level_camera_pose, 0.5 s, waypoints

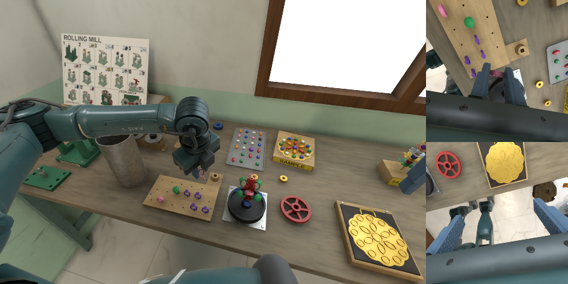R 382 260 169, 0 100 0, 96 0 -27, 110. L -37 405 340, 1 98 19, 72 -14 68, 22. Base. Head 16 41. Camera 546, 0 66 75, 100 0 0
R596565292500600500596500473110 L491601335501598519572486568022 B500500500 E500500

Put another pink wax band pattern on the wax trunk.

L507599333507600506544492589021
